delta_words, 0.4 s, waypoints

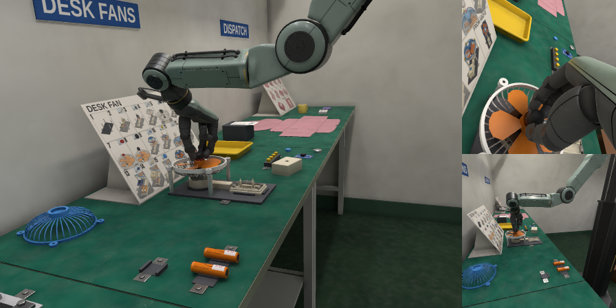R -106 248 985, -1 100 1, 65 0 76, 19, tips 19 36 148, 31 74 150, 8 74 150, -13 51 68. Base. Camera 1156, -1 25 97, 100 6 0

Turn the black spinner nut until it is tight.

R right 1 tipnear 1 cw 23 close 15t501511497i499495499m500495498r500500500 B500500500
